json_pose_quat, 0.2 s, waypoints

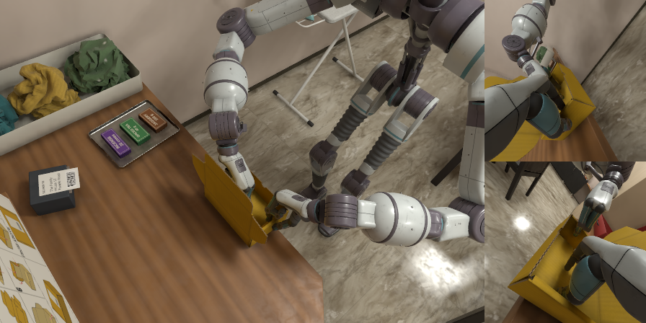R 695 -58 804, 31 0 -95, 0 100 0, 27, tips 21 25 153, 22 92 155, 9 55 93. L 661 98 836, 43 -10 -90, 5 99 -9, 2, tips 21 -42 152, 24 -73 154, 9 -56 79. Base. Camera 1148 367 1895, -43 -38 -82, -76 64 10
{"right": {"position": [0.695, -0.058, 0.804], "rotation": [0.155, -0.002, 0.988, 0.000], "gripper": 0.027, "thumb": [0.021, 0.025, 0.153], "index": [0.022, 0.092, 0.155], "middle": [0.009, 0.055, 0.093]}, "left": {"position": [0.661, 0.098, 0.836], "rotation": [0.220, 0.012, 0.974, -0.051], "gripper": 0.002, "thumb": [0.021, -0.042, 0.152], "index": [0.024, -0.073, 0.154], "middle": [0.009, -0.056, 0.079]}, "base": [0.000, 0.000, 0.000]}

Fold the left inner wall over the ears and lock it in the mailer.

{"right": {"position": [0.695, -0.058, 0.803], "rotation": [0.150, -0.003, 0.989, -0.002], "gripper": 0.029, "thumb": [0.022, 0.024, 0.153], "middle": [0.009, 0.054, 0.092]}, "left": {"position": [0.660, 0.101, 0.836], "rotation": [0.216, 0.029, 0.968, -0.123], "gripper": 0.000, "thumb": [0.025, -0.066, 0.144], "index": [0.027, -0.054, 0.147], "middle": [0.009, -0.056, 0.080]}}
